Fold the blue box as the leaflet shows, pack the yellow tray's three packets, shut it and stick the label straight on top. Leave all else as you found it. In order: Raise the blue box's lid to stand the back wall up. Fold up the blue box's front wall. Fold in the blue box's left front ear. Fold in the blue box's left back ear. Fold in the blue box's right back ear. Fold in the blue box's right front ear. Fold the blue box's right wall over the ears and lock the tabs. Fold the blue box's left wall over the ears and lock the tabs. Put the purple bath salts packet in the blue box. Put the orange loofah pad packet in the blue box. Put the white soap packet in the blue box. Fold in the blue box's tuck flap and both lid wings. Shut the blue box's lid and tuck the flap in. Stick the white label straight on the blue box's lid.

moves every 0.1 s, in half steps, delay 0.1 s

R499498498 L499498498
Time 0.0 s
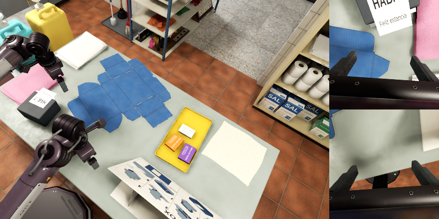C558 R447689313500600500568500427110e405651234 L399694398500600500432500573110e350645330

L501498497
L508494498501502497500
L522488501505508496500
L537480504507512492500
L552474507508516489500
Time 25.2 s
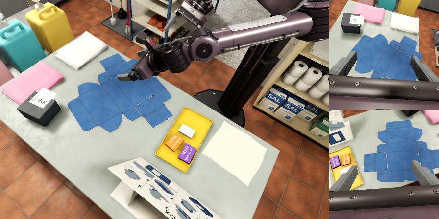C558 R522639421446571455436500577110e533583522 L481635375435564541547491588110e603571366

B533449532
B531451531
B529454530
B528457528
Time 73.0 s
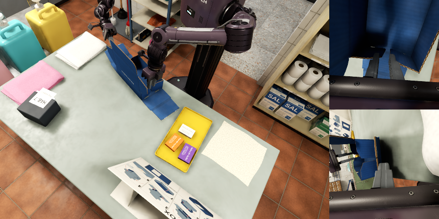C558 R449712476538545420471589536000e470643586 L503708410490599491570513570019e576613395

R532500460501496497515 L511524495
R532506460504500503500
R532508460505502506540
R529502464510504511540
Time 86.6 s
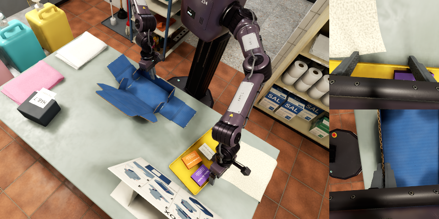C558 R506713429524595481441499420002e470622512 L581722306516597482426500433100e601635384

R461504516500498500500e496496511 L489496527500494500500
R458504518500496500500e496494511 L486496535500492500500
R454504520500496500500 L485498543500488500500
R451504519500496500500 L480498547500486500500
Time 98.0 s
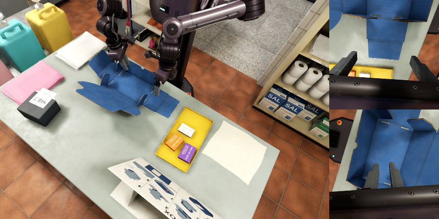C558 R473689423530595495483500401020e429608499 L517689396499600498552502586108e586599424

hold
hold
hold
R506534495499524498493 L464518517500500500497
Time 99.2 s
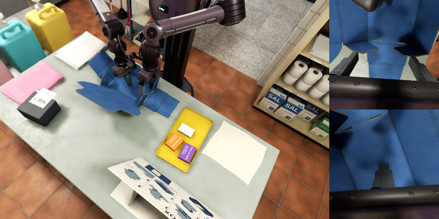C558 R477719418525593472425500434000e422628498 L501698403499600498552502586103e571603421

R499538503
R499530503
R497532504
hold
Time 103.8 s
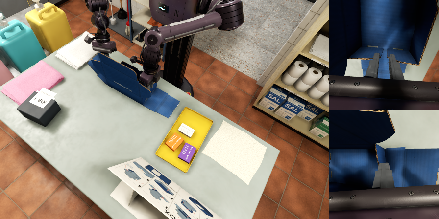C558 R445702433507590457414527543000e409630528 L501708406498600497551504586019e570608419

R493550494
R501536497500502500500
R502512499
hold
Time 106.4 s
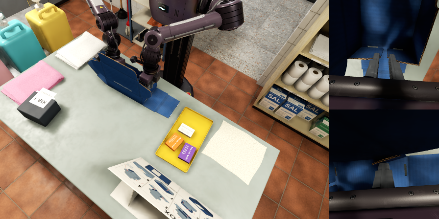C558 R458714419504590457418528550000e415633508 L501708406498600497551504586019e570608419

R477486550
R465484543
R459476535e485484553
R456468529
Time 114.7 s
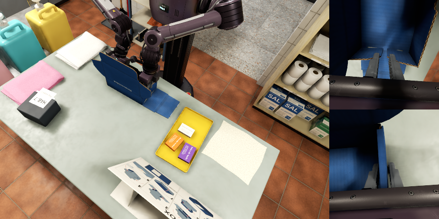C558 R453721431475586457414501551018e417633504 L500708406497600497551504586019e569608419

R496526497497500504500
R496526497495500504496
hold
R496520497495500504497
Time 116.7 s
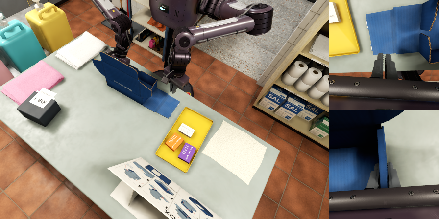C558 R453720431475587457414500551012e417633504 L530699397499600498421500561003e599611420

L521508483500404500500e510514498
L519510484500404500500e508500503
L517512485501404502500e506496504
L516514486501404502500e504508498
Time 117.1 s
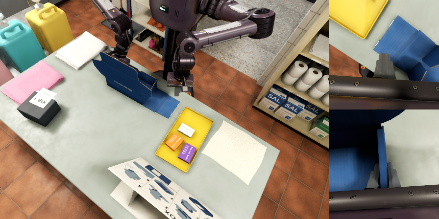C558 R453720431475587457414500551012e417633504 L534700394499600499400499492000e602614420

L511516486500406500500e502516495
L507518488502406499500e498518492
L503522488502404499500e496520491
L501524488500404500500e494518492
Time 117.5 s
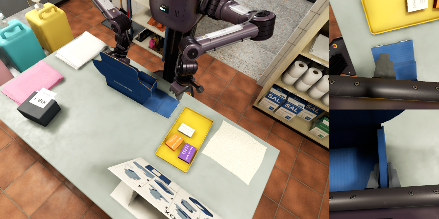C558 R453720431475587457414501551012e417633504 L537704391500600499431499427000e603616419

L501524488500404500500
L500524487500404500500
L498526487501404502500
L499524489500404500500
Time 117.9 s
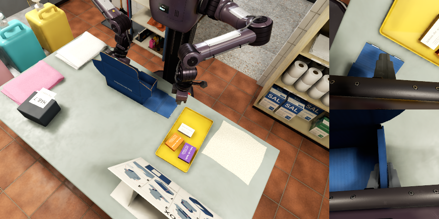C558 R453720431475587457414500551012e417633504 L538709388500600499498499400000e602621417

L501524488500404500500e490514494
L499524489500406500500e489500496
L499522489500412500500e489502496
L499514494500444500500e494508496
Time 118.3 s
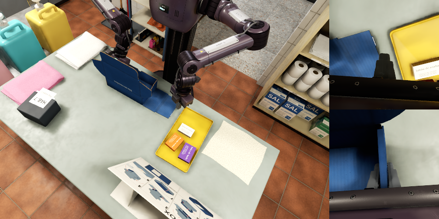C558 R453720431475587457414500551012e417633504 L538715385500600500566500425000e601624416

Le499506498
hold
hold
hold
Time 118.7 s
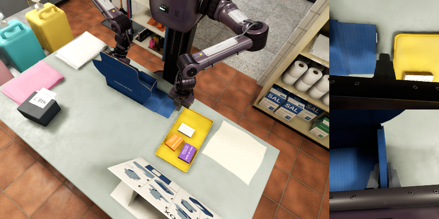C558 R453720431475587457414500551012e417633504 L538717384500600500582500443000e600625415

L498498501500500500500
L497508499
L496526500
L494534501
L495526503
L495512504
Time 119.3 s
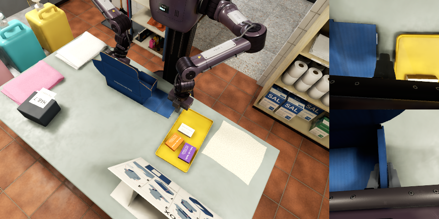C558 R453720431475587457414500551012e417633504 L537721384500600500582500443000e599627415

L492504506
L490500507497502504500
L491496504494502505500
L495494503485500511500
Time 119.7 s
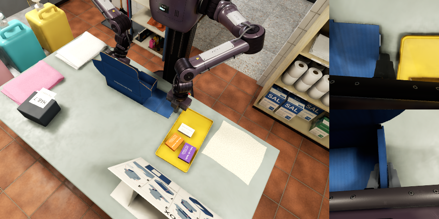C558 R453720431475587457414501551013e417633504 L536723385499600499582500443000e599628414

L495492503475500518500e555502518
L494490505475498527500e573508528
L494488505483496535500
L494492505501494544500
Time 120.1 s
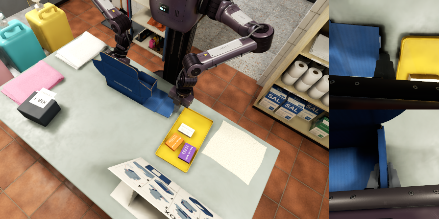C558 R453720431475587457414500551013e417633504 L536722385487598484582502443000e610629418

L492494506523490553500
L493492508539492559500
L492488506543498559500
L490484507543502557500
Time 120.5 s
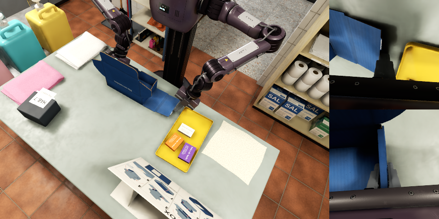C558 R453720431475587457414500551013e417633504 L535720385452587494578540452000e628637429

L488480508537504555500
L484474512534504548500
R497514499 L480470514530506539500
L482474513519506526500
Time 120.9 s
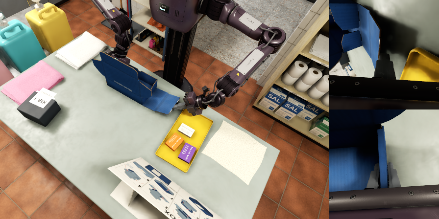C558 R453720431475587457414500551013e417633504 L533716387421559518552579469000e631642432

L491486509508504512500
L495496504
hold
hold
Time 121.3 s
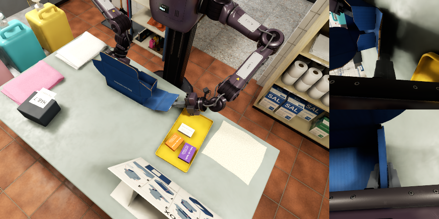C558 R453720431475587457414500551013e417633504 L530713388415547525541588475000e631643431

hold
hold
L497500504
L495500504
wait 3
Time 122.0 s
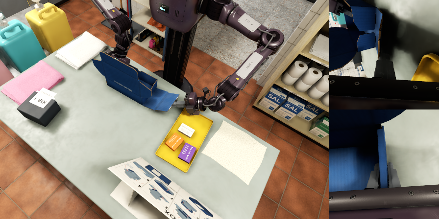C558 R453720431475587457414500551013e417633504 L530713389415547525541587475000e631643431

L483490510507502506500e491496491
L467484520511506510500
L460490523508506507500
L459500526503504501515
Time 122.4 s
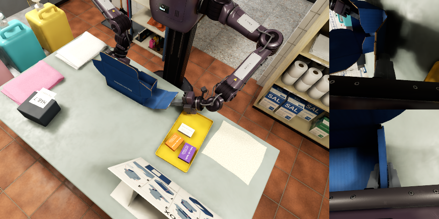C558 R453720431475587457414500551013e417633504 L526711391414542529537590478000e629643430

L457506527498502496500
L457506527495498494540
L463502524490496489540
L469494519487496486540
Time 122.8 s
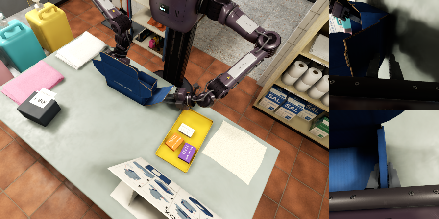C558 R453720431475587457414500551013e417633504 L517712396416545529540589476025e626643427

L478480506490496487533
L484468499491496491500
L475464503494494496500
L461470512496492500500
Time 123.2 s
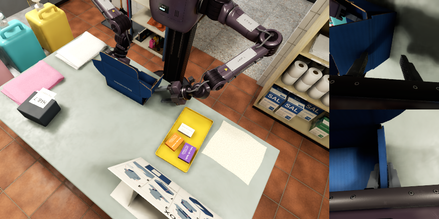C558 R453720431475587457414501551013e417633504 L512707398419554522548583471065e626641427

L449482518494492501500e483492488
L446496521494494501500
L452502520492492497500
L459504521489492490500
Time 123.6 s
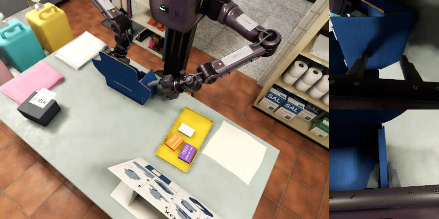C558 R453720431475587457414500551013e417633504 L502704401418555515549582470065e624640425

L468506522478492477500
L475510518468492464493
L484514512459490455500
L492516506455490452485e414452463
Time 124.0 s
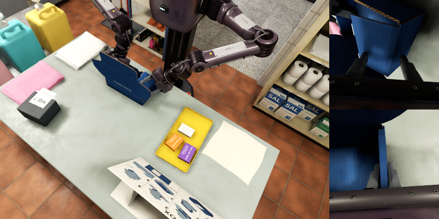C558 R453720431475587457414500551013e417633504 L496706405430572498566563460065e617637421

L496518502452492454500e395446465
L498520501450492455483
L497522504461496459500
L497530504473500462490
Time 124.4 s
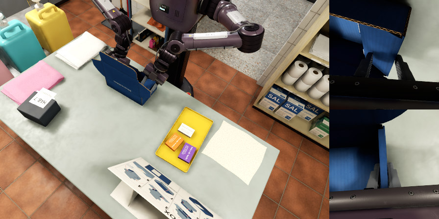C558 R453720431474587457414500551013e417633504 L496709405459584464584520450045e596626414

L501546502485502474490
L497556504494502487503
L497550504
L499530503504500500463
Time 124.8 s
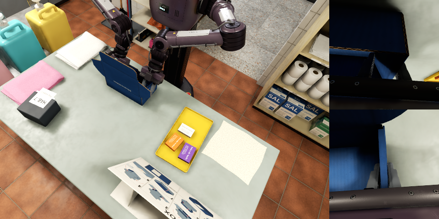C558 R453720431474587457414500552013e417633504 L497717404474585454586499448037e578625412

L511514495
L521504488
hold
L509500496
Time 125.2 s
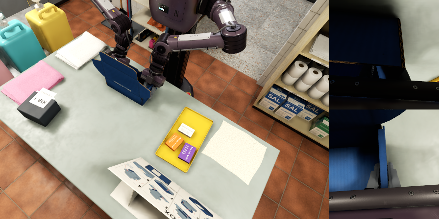C558 R453720431475587457414501552012e417633504 L498719403473586457585501448029e580627412

hold
hold
hold
L495510503500500500497
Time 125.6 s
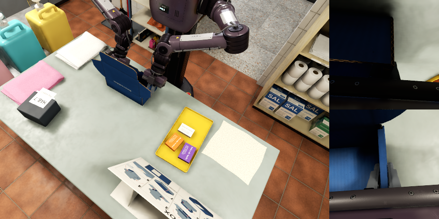C558 R453720431474587457414500551013e417633504 L500719402473586456586500448009e582627412

L496518502
L496528502
L496536502500498500504
L497538504
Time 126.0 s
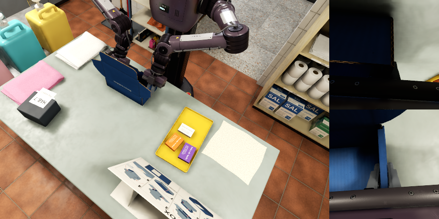C558 R453720431474587457414500551013e417633504 L500720403473586456585500448013e582627412

L497528499
hold
hold
hold
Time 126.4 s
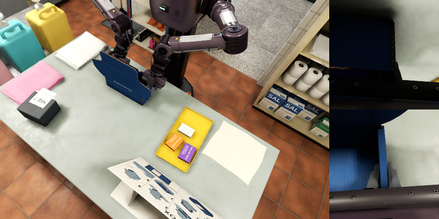C558 R453720431474587457414500551013e417633504 L500721403474587457586500448013e581628412

hold
L496520497
R500514500496500502511 L496514497496500502511
L496512497
hold
L496512497495498503500
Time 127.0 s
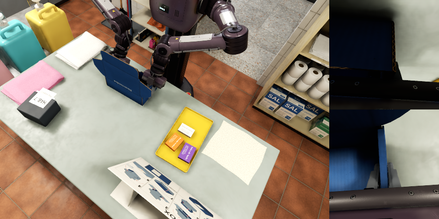C558 R453720431475587457414500552018e417633504 L500721403474587458585500448017e581628412

R498514501501500502500 L496512497498498501500
R500510504516500492500e506494490 L499510503515500489500
R502504510534500482500e509490487 L503504507532498478500
R504492509540500477500e510492484 L504494509541498474500
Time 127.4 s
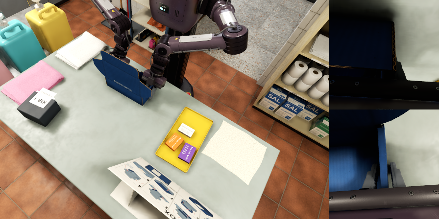C558 R453721431478590463414500551024e418633503 L500721403477590462585500448024e581628412

R509484514539502475500e513492481 L509484514539500475500
R510486511524502484500 L507486514524500486500
L504494509509500496500
hold
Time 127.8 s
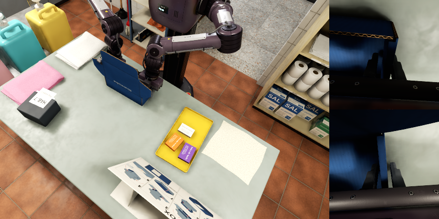C558 R454720433493599488415500552024e420631500 L500719405492599488586500448024e576626412

R499498503500500500500
R499500503 L500500500
hold
hold
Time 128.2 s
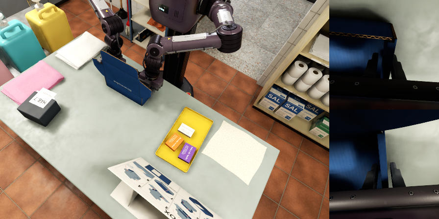C558 R454719433493599489414500552024e420631500 L501719405493599488586500448024e575626412

R502500504 L504500503
R501500506
hold
hold
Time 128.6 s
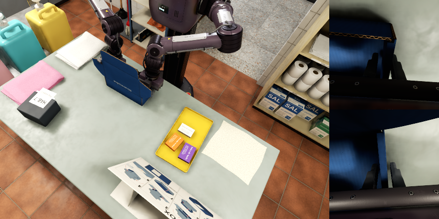C558 R454719434493599488415500552024e420631500 L501719405493599488586500448024e576626412

hold
R501496502 L501496502
R501484502e503486496 L501484502e496486500
R501468502e503468496 L501466502e496468500
R503454501e503458496 L502454504e496458500
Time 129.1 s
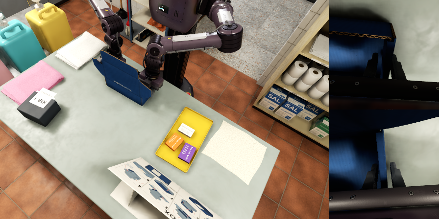C558 R454718434493599489415500552024e420630500 L501718405493599488586500448024e576625412

R504446503e501456497 L502448504e498456501
R501450502e501458497 L503452501e497460499
R501456502e501460497 L503456501e496460500
R501460502e503460496 L501458502e496460500
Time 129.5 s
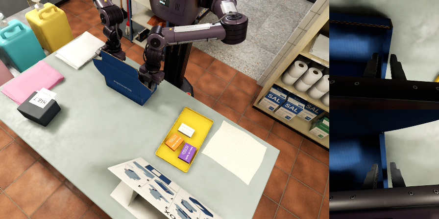C558 R454707434493599488415500552024e420619501 L501707405493599488586500448024e576615412

R501462502e503462496 L501460502e496462500
R501470502e502468495 L502472504e493468499
Re502482495 L501488502e493484499
L501498502
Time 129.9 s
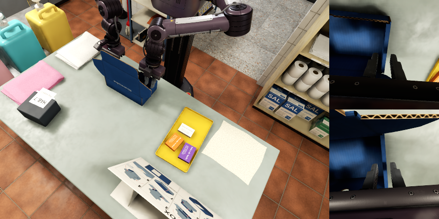C558 R454699434493599488415500552024e420611500 L501699405493599488586500448024e576606412

hold
hold
hold
hold
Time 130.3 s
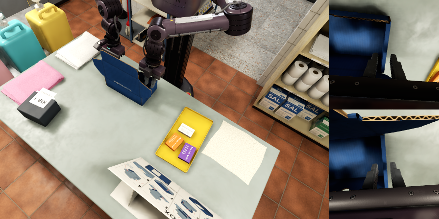C558 R454699433493599488415500552024e420610500 L501699405493599488586500448024e576606412

R500498504 L503498505500498500500 B501502498
R501498506500498500500 L502498508 B502504496
R501498506500496500500 L502500510500498500500 B503507493
R501500506500496500500 L503500512500496500500 B504510491
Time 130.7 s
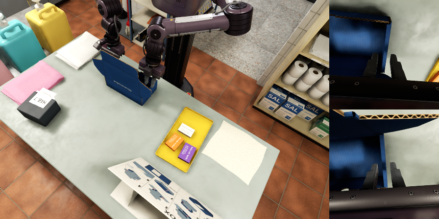C558 R454699434493599488415500552024e420610501 L501699406493599488586500448024e576606411

R500500509500496500500 L505498515500496500500 B505512490
R500498509500496500500 L506498517500496500500 B505512489
R500498509500496500500 L504500518500496500500 B505512489
R499498512500496500500 L501498517500494500500 B505512489
